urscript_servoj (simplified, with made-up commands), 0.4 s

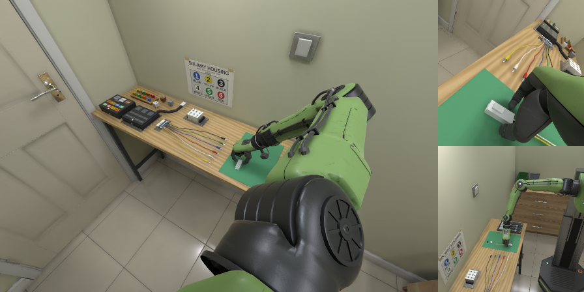R joints -54 84 81 16 75, 313 -545 821, 0 1 -100, 98 20 0, 17, tips 15 24 125, 15 69 125, 6 44 75, -10 40 66. Torso joints 746. Head -55 48. Camera 95 -65 1499, 38 -55 -74, -82 -57 0
servoj([-0.9474, 1.4667, 1.4136, 0.2810, 1.3090])
rq_move(210)
set_thumb([0.015, 0.024, 0.125])
set_index([0.015, 0.069, 0.125])
set_middle([0.006, 0.044, 0.075])
set_ring([-0.010, 0.040, 0.066])
set_torso([0.746])
set_head([-0.9606, 0.8388])

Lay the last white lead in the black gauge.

servoj([-0.9476, 1.4668, 1.4123, 0.2823, 1.3094])
rq_move(255)
set_thumb([0.016, 0.039, 0.122])
set_index([0.016, 0.056, 0.123])
set_middle([0.006, 0.044, 0.072])
set_ring([-0.010, 0.040, 0.064])
